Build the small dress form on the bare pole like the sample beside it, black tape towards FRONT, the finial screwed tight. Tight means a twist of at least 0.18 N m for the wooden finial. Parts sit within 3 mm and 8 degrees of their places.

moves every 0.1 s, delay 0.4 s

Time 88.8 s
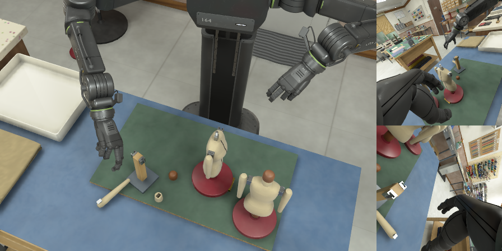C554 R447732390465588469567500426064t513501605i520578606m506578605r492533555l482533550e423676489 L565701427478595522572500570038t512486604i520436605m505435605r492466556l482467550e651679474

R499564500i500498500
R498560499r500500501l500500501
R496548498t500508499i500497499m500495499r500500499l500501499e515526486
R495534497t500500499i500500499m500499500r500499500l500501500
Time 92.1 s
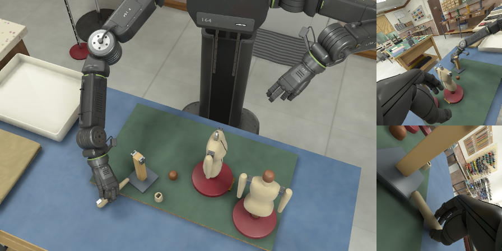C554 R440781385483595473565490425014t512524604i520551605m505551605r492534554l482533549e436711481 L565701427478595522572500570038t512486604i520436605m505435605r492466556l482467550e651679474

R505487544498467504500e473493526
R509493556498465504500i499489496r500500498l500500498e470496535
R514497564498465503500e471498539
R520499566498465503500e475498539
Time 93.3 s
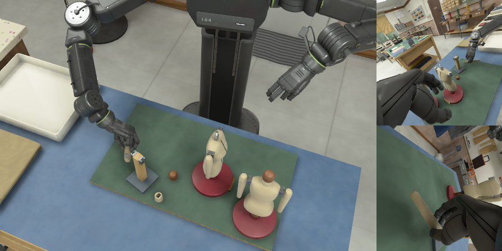C554 R456770427509591459599498517014t512525604i521551606m505551604r492534548l482534543e415705507 L565701427478595522572500570038t512486604i520436605m505435605r492466556l482467550e651679474

R558504522496465499500
R549507517496466499500
R539510512496468499500
R525513508497475499500
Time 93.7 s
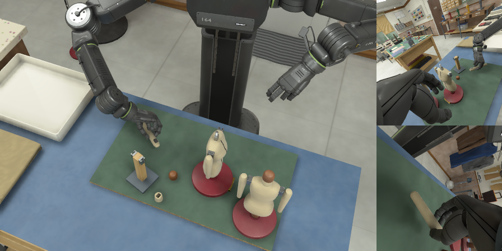C554 R474771438523589460586501552014t512525604i521551606m505551604r491535547l482535543e416706505 L565701427478595522572500570038t512486604i520436605m505435605r492466556l482467550e651679473

R513515504498483499500
R505511503499491499500
hold
hold
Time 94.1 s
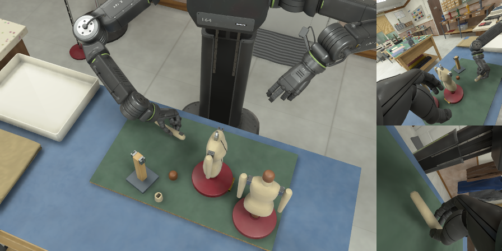C554 R491774444538587468559504581014t512525604i521551606m505551604r491535547l482535543e422710496 L565701427478595522572500570038t512486604i520436605m505435605r492466556l482467550e651679473

Ri497488496m500493498r500501500
hold
R500500500
R499502500501500500500
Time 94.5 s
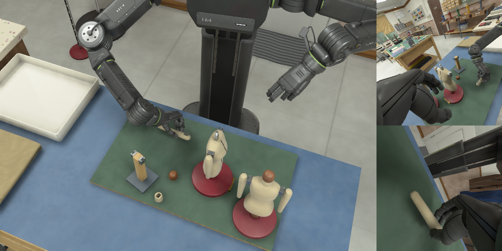C554 R493777445542586472549504587014t512525604i521551606m505551604r491535547l482535543e426713492 L565701427478595522572500570038t512486604i520436605m505435605r492466556l482467550e651679474

R499504500502500500500
R499506500502500500500
R500506500503500500500e505500494
R500506500
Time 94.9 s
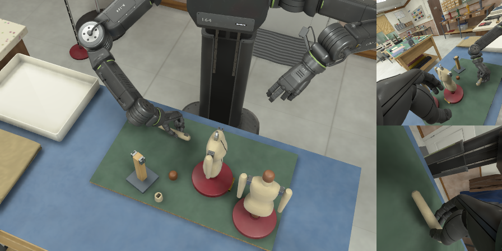C554 R493777444542586472549504587014t512525604i520551606m505551605r491536547l482535543e426713492 L565701427478595522572500570038t512486604i520436605m505435605r492466556l482467550e651679474

R500504500502500501500
hold
hold
hold
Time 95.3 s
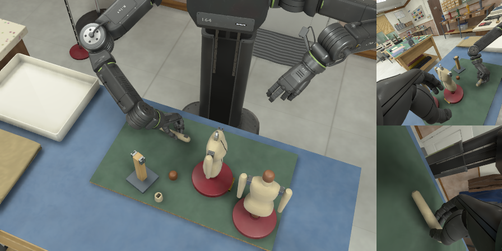C554 R493780444542587475549501587014t512525604i520551606m505551605r491536547l482535543e428714491 L565701427478595522572500570038t512486604i520436605m505435605r492466556l482467550e651679474

Li500499500m500501500
Lt500504501i498494501m500507497
Lt500513501i496485501m499518487
Lt501520500i496480499m500525471
Lt501519498i495483497m501520466
Lt500512498m501509474
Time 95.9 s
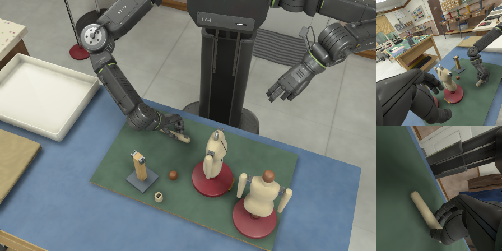C554 R493780444541588476549501587014t512525604i520551606m505551605r491536547l482535543e428714490 L565701427478595522572500570038t512486604i520435605m505436605r492466556l482467550e651679474

Li497496499m500501488
Lm500500494
hold
Rt502510497i499493497m500496498 L498502504501499501500t500497501i500510502
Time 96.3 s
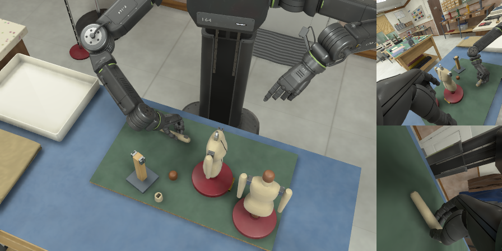C554 R493780444541588476549501587014t512525604i520551606m505551605r491536547l482535543e428714490 L565701427478595522572500570054t513505605i515415605m505461577r492466556l482467550e651679474

Rt500502500i500499500m500499500 L494509509503497503500t500491501i500511501
Rt500499500i500501500m500501500 L488519517505495505500t500489501i500511501
R499500501500499500500t500499500i500502500m500502500 L480531526506494507500t500488500i500505500
R498497502500500500500t500499500i500502500m500502500 L472541533507494507500t500491500i500505500
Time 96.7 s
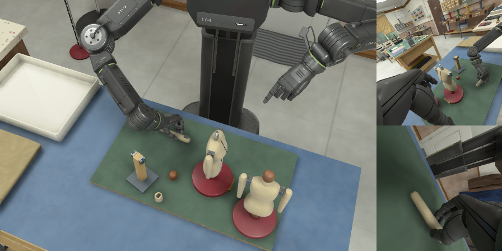C554 R493780444541588476549501587014t512524604i520551606m505551605r491536547l482535543e428714490 L565701427478595522572500570060t512510603i513412604m505463562r492466556l482467550e652679474

R496489503500502501500t500498500i500503500m500503500 L467548536507494508500t500496500i500504500
R493479505502507502500t501493500i500509500m500508500r500500501l500499502 L464551534506494508500i500501500
R491468505504515505500t501492500i500511500m500510500r500497503 L462554529506494508500t500495500i500504500r500500499
R489462505507522508500t501495500r500498505l501498504 L460555522506494508500t500498500i500502500r499500500
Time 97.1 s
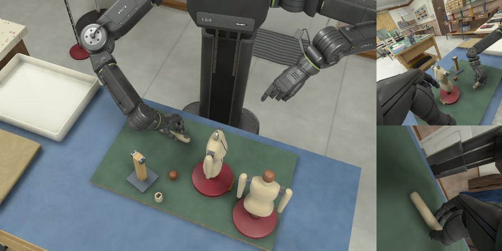C554 R493780444541588476549501587018t512522604i520553606m505553605r491536547l482535543e428714490 L560709433471592526568500574040t512497605i513424606m505463562r492466556l482467550e653682475

R488460504509527510500i500503499r500499503l500500503 L458557513506494508500t500497500i500505500r500500499
R487461502511530511500r500500502l500500503 L457557503506494508500t500501500i500499500r500500501e468536469
R487461500513531510500r500500502l500500502e487473509 L456557493505494508500i500499500r501500500e465541471
R487462499514531509500 L456556485505493508500r500499500e462544475
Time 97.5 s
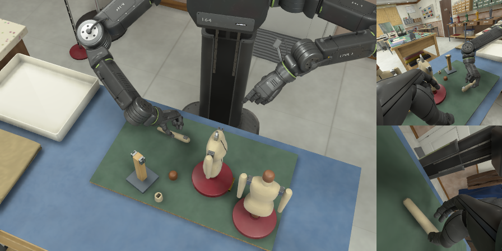C554 R490773445535590474558501581034t512516604i520562606m505562605r491534549l481534545e423708494 L547727444461587531562500579034t512492605i513429605m505463562r492466555l482467550e649689471

R487462499515531507500r500500502 L457555479504493508500r499500500
R487462499515532506500r500500502l501500501 L458553475504493508500r499500500
R486461499515532505500 L459551475504493509500
R485461498516532503500 L462547480504493508500
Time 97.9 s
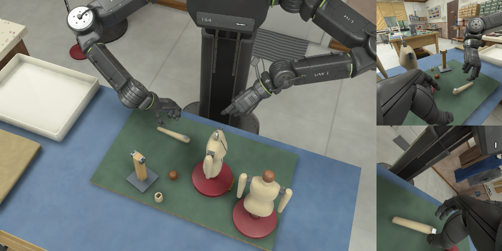C554 R485759446514597478583501556036t513515604i520563605m505564605r491534553l481534548e418699498 L531747444451580534557500583033t512492605i513429605m505463562r492466556l482467550e638702461

R485461498516531501500l500499501 L470537490503494507500
R485463498517531500500e495482508 L479526497502495504500
R486465498517531499500 L489514500
R487468498516531497500
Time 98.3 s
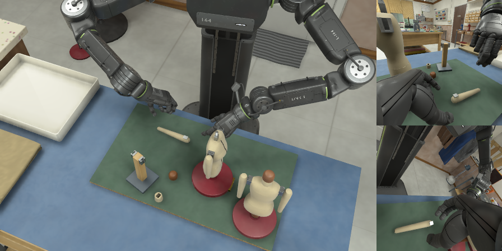C554 R480748445502600491597500525036t513515604i520564605m505564605r491534555l482534549e415694500 L518763437442573535551500586034t512492605i513429605m505463562r491466556l482467550e628714457

R489473499515530496500
R491480499513528495500
R494487500510522496500
R497493500507515497500
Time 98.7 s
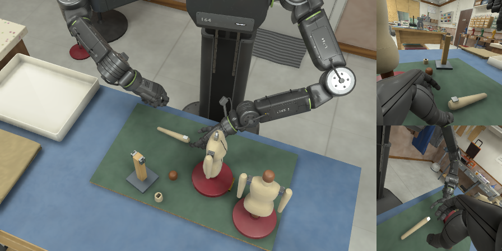C554 R474733445502599513598500482036t513515604i520564605m505564605r491533555l482533550e413687505 L509773435435568534546499589034t512492605i513429605m505463562r491466556l482467550e619725459

R500497500504508498500
hold
R501499501
hold
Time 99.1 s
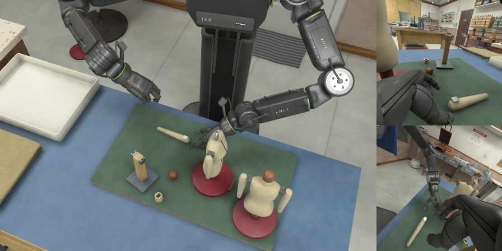C554 R471727445514596525588500453036t513515604i520564605m505564605r491533555l482533550e411685509 L509774435435568534546500589034t512492605i513429605m505463562r491466556l482467550e619726459

hold
hold
L496504504t500499500i500501500
L492508506499499500500t500496500i500505500
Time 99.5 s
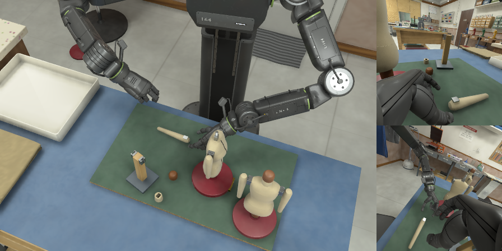C554 R471726445516595527586500449036t513515604i520564605m505564605r491533555l482533550e411685510 L509774435435568534546500589034t512492605i513429605m505463562r491466556l482467550e619726459

L487513508
L486514508500498500500t500496500i500505500
L486514508t500496500i500505500
L489511507t500496500i500505500
L493507504t500496500i500505500
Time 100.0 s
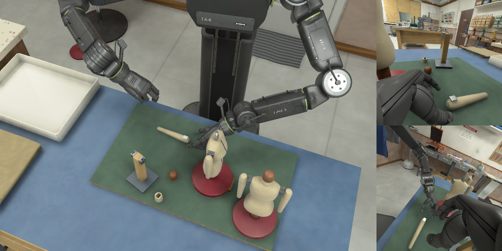C554 R471726445516595527586500449036t513515604i520564605m505564605r491533555l482533550e411685510 L506776436435568533545500589029t512490605i513433605m505463562r491466556l482467550e616729460

L498503503t500495500i500506500
Lt500495500i500506500
Lt500495500i500506500
Lt500495500i500506500
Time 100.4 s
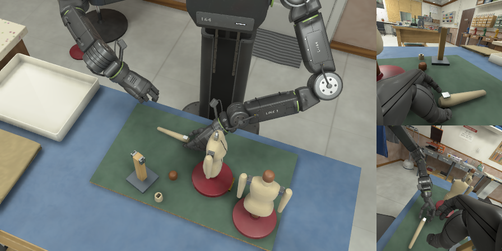C554 R471726445516595527586500449036t513515604i520564605m505564605r491533555l482533550e411685510 L502780438435568533544500590022t512485605i513439606m505463562r491466556l482467550e612734462

Lt500495500i500506500
Lt500495500i500506500
Lt500498499i500503499
Lm500500499r500500499l500500499
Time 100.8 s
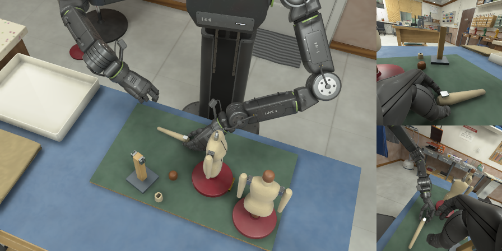C554 R471726445516595527586500449036t513515604i520564605m505564605r491533555l482533550e411685510 L502781438435568533544500590012t513479605i513446606m505463562r491466556l482467550e612734462

hold
Li500501499
L500499501499500500500
L500494501497500496500
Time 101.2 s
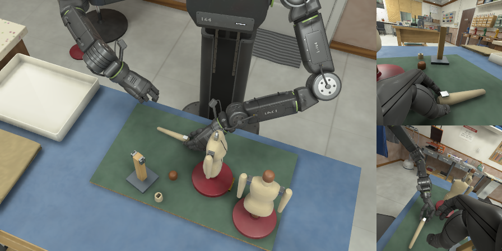C554 R471726445516595527586500449036t513515604i520564605m505564605r491533555l482533550e411685510 L502781438435568533544500590011t513479605i513448606m505463562r491466555l482467550e612734462

L499489501495500491500
L500481500492500485500e493486483
L503475500490500479500
L505471499488500476500
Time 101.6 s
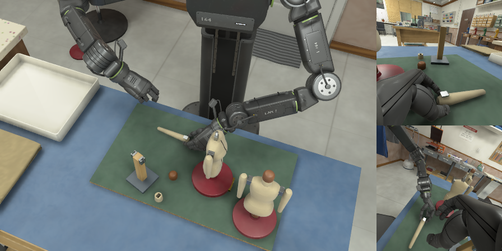C554 R471726445516595527586500449036t513515604i520564605m505564605r491533555l482533550e411685510 L502781438435569532544500590011t513479604i513447605m505463561r491466555l482467549e612734462

L505469499487500474500
L503470501487500473500
L501470501487500472500e464472474
L498473503487500472500e457463472
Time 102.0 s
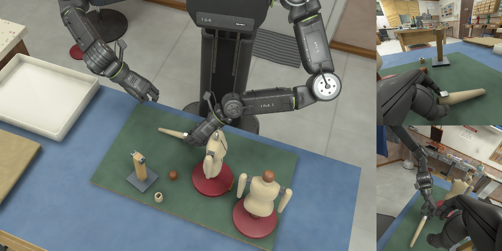C554 R471726445516595527586500449036t513515604i520564605m505564605r491533555l482533550e411686510 L502775438449583525544500590011t513479604i513447605m505463561r491466555l482467549e610731458

L494475505487501473500e447439467
L492478506487501473500e434409468
L493481505486500472500e422395480
Re500499499 L493485503487499474500e420402498
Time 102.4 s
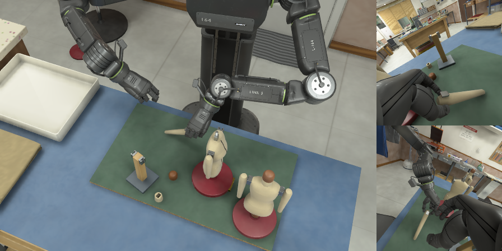C554 R471726445516595527586500449036t513515604i520564605m505564605r491533555l482533550e411686510 L504764437482598509544500590011t513479604i513447605m505463561r491466555l482467549e598719447

L492488504488499477500e427425512
L491491505492499484500e446451516
L491493505e466475513
L493495504501500501500e493495503
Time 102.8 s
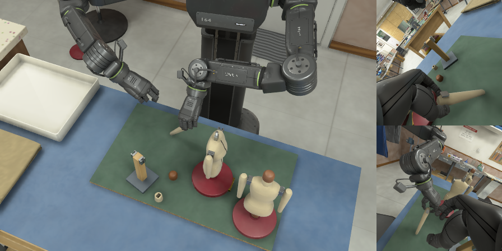C554 R471726445516595527586500449036t513515604i520564605m505564605r491533555l482533550e411685510 L502758439514599493545500589011t513479604i513447605m505463561r491466555l482467549e574688439

L495496503505500510500e513507495
L495497504509500517500e525508491
L495497504511500522500
L494497505513500526500
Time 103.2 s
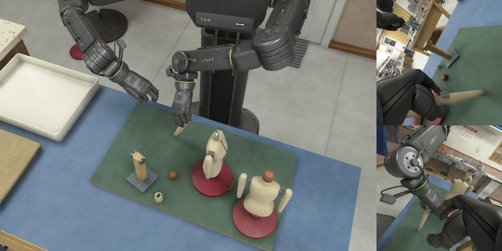C554 R471726445516595527586500449036t513515604i520564605m505564605r491533555l482533550e411685510 L499755440527595486544501590011t513479604i513447605m505463561r491466555l482467549e561676443

L494499505513501527500
L494499504513500527500
L494500504512500525500e535524496
L496501504510500520500e529521498
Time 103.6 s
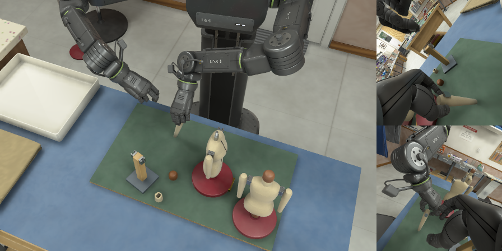C554 R471726445516595527586500449036t513515604i520564605m505564605r491533555l482533550e411685510 L495754441503600499544500590011t512479604i513447605m505463561r491466555l482467549e570679440

L497501503507500515500e519518500
L499501502504500509500
L500500501
hold
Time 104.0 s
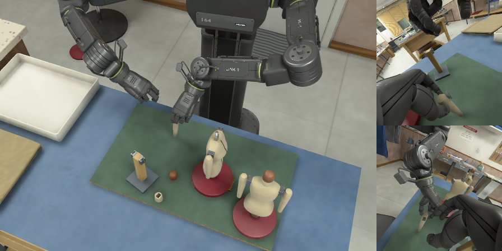C554 R471726445516595527586500449036t513515604i520564605m505564605r491533555l482533550e411686510 L492754443476596512544500590011t512479604i513447605m505463561r491466555l482467549e580685438

hold
hold
hold
hold
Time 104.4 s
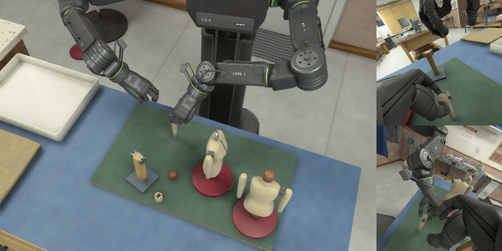C554 R471726445516595527586500449036t513515604i520564605m505564605r491533555l482533550e411685510 L491754443466593516544500590011t512479604i513447605m505463561r491466555l482467549e586690438

L502500501
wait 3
L502489500500496500500t500494499i501506499m500500499r500500499
L503479500500492499500t501488497i502512496m500500497r500500498l500500498
L509471497500483498500t501482495i503518494e496481499
L515469494499475497500t502482495m500500497r500500498e491472500
L523469489499469496500m500500497r500500498l501499498e491462501
L529471485500467496500r500500498e491454504
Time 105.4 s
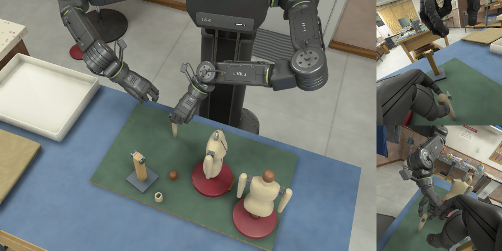C554 R471726445516595527586500449036t513515604i520564605m505564605r491533555l482533550e411685510 L492753443466593515542500591010t512478604i513448605m505463561r491466554l482467549e586689438

L533472482500466496500t502482494m500500498r500500498l501499498e492450507
L536472480500466495500e494449510
L537472479501465495500m500500498r500499498l500500498e496448513
L538472478502465495500e496447517
